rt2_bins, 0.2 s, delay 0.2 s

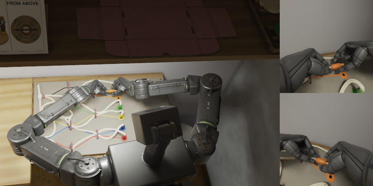R 536 -9 54, 9 56 -83, 99 -16 0, 14, tips 12 21 105, 13 57 105, 5 37 61, -8 34 55, -18 33 49. L 539 29 51, -10 -71 -69, -99 14 0, 0, tips 13 -31 106, 14 -46 106, 5 -37 55, -8 -35 49, -18 -34 45. Base. Camera -323 307 1385, 50 -27 -82, -28 -95 14

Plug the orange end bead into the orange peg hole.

0 122 108 134 128 128 130 213 128 128 128 128 128 128 128 128 129 128 128 128 128 128 128 128 128 128 128 128 128 255 128 128 128 128 128 128 128 128 128 128 128 128 128 128 128 128 128 128
